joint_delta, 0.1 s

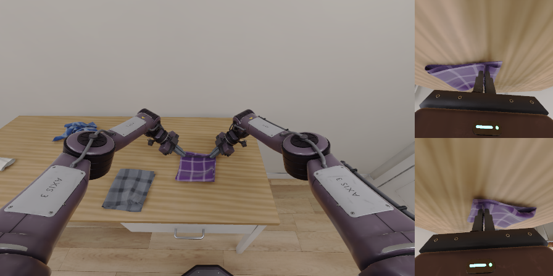R joints 77 5 -110 27 -50 47 22, 634 -26 852, -7 60 -79, -97 -21 -7, 3. L joints 78 12 -117 26 -49 56 17, 641 125 853, -7 -60 -79, 97 -22 8, 3. Torso joints 764. Base. Head 0 45. Camera 140 1 1477, 70 0 -71, 0 -100 0

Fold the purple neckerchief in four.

R490459439429537563526501 L482456437424555566542501 B500500500 E500500
